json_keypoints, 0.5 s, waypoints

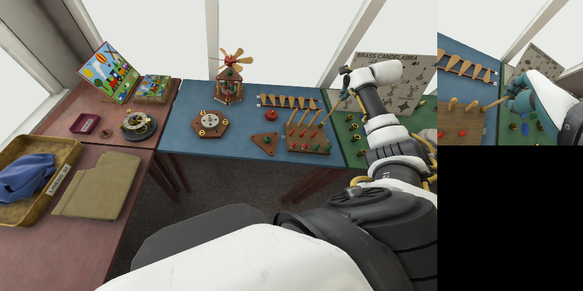R 435 -740 232, 6 -6 -100, 70 -70 8, 2, tips 15 36 125, 24 55 126, 6 51 125, -10 40 66, -21 39 59. Base. Camera 58 -30 732, 52 -18 -83, -32 -95 0
{"arm": {"points": [428.4, -733.1, 351.6, 427.8, -732.7, 231.1, 443.0, -748.0, 233.0], "thumb": [15.3, 36.4, 124.7], "index": [24.2, 54.8, 125.8], "middle": [6.0, 51.4, 125.5], "ring": [-9.9, 40.3, 66.2], "little": [-21.2, 39.3, 59.5]}, "base": [0.0, 0.0, 0.000]}

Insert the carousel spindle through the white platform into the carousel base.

{"arm": {"points": [428.8, -733.0, 362.6, 428.7, -733.1, 242.2, 442.9, -747.3, 243.9], "thumb": [16.3, 45.4, 121.7], "index": [22.9, 50.3, 123.4], "middle": [6.0, 48.3, 123.9], "ring": [-9.8, 40.2, 61.4], "little": [-20.6, 39.8, 54.9]}, "base": [0.2, 0.1, 0.000]}
